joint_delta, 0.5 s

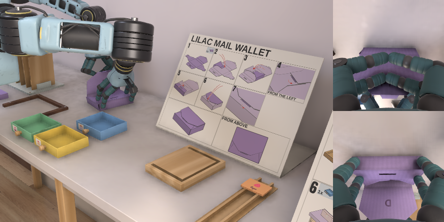R joints 89 64 -106 118 95 -50 -120, 429 -144 32, 9 46 -88, -98 20 0, 91, tips 19 -54 131, 19 54 131, -19 54 131, -19 -54 131. L joints 103 10 -111 87 -71 66 59, 449 -44 68, -3 -13 -99, 98 -20 -1, 0, tips 19 7 109, 19 -7 109, -19 -11 108, -19 3 108. Torso joints 612. Base. Camera -409 -1157 521, 68 63 -38, 68 -73 0

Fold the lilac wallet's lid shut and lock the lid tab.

R500504501503500501498500t500500500i500500500m500500499r500500501 L477373476404482532538500t500500499i500502499m500500499r500499500 B500500500
